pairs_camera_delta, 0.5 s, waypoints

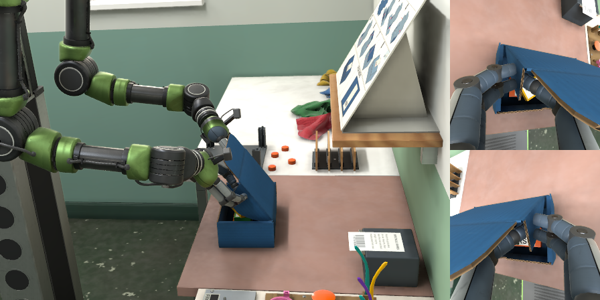R 32 101 1396, 70 52 49, 1 68 -74, 0, tips 0 0 141, 12 17 145, -12 17 145. L 49 36 1549, 64 77 -8, -19 6 -98, 0, tips 0 -1 141, 12 -18 145, -12 -17 145. Base. Camera 776, -7 -92 -39

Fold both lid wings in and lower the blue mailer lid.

R: position x=-18 y=+30 z=+10 rotation rx=-12.9 ry=-7.2 rz=-7.6 thumb thumb_x=+0 thumb_y=+14 thumb_z=-9 index index_x=+0 index_y=-15 index_z=-5 middle middle_x=+0 middle_y=-15 middle_z=-5 | L: position x=-18 y=+28 z=+20 rotation rx=+11.8 ry=+11.7 rz=-2.2 thumb thumb_x=+0 thumb_y=-14 thumb_z=-9 index index_x=+0 index_y=+16 index_z=-5 middle middle_x=+0 middle_y=+14 middle_z=-6 | base forward=+0 left=+0 turn_left=+0.0
